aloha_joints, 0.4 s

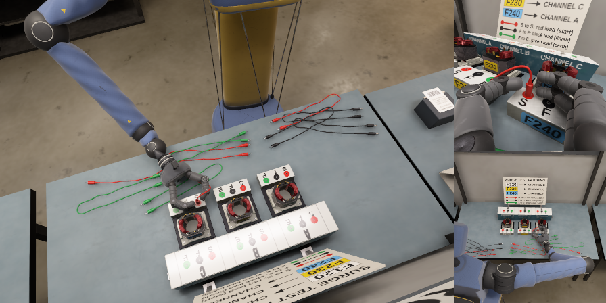R joints 59 61 -116 95 46 0 156, 824 -341 59, 85 51 -11, 52 -85 10, 22, tips 0 -24 159, 15 21 160, -15 21 160. Torso joints 859. Base. Camera 1130 -240 992, -46 2 -89, 14 99 -5
[1.034, 1.058, -2.022, 1.655, 0.799, 0.003, 2.714, 0.15, 0.000, -0.024, 0.159, 0.015, 0.021, 0.160, -0.015, 0.021, 0.160, 0.859, 0.000, 0.000, 0.000]

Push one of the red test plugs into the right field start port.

[1.051, 1.116, -2.035, 1.720, 0.784, 0.008, 2.686, 0.14, 0.000, -0.023, 0.159, 0.015, 0.020, 0.160, -0.015, 0.021, 0.160, 0.860, 0.000, 0.000, 0.000]
